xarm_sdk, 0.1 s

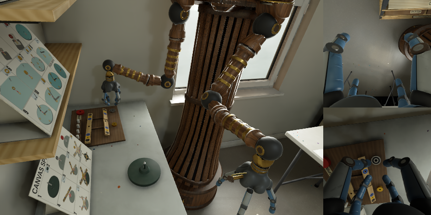R 337 -598 106, -1 0 -100, 8 100 0, 55, tips 0 -38 179, 37 0 179, 0 37 179, -37 0 179. L 604 406 138, 0 0 -100, 0 -100 0, 195, tips 0 110 179, 110 0 179, 0 -110 179, -110 0 179. Base. Camera 1212 302 869, -74 -40 -55, -51 85 7
right.set_servo_cartesian([336.9, -597.5, 106.0, 179.9, -0.4, 175.4])
right.set_gripper_position(241)
right.move_thumb(0.0, -37.8, 179.0)
right.move_index(37.2, 0.0, 178.9)
right.move_middle(0.0, 37.2, 178.8)
right.move_ring(-37.2, 0.0, 178.8)
left.set_servo_cartesian([603.6, 406.2, 138.1, -179.9, 0.1, 0.0])
left.set_gripper_position(850)
left.move_thumb(0.0, 109.7, 178.9)
left.move_index(109.8, 0.0, 178.8)
left.move_middle(0.0, -109.8, 178.8)
left.move_ring(-109.8, 0.0, 178.8)
base.move(0.0, 0.0, 0.0)

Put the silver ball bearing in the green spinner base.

right.set_servo_cartesian([337.4, -601.2, 72.0, 180.3, -0.2, 176.4])
right.set_gripper_position(243)
right.move_thumb(0.0, -37.7, 179.0)
right.move_index(38.0, 0.0, 179.0)
right.move_middle(0.0, 38.0, 179.0)
right.move_ring(-38.0, 0.0, 179.0)
left.set_servo_cartesian([603.5, 406.1, 138.1, -179.9, 0.1, 0.0])
base.move(0.1, -0.1, 0.0)
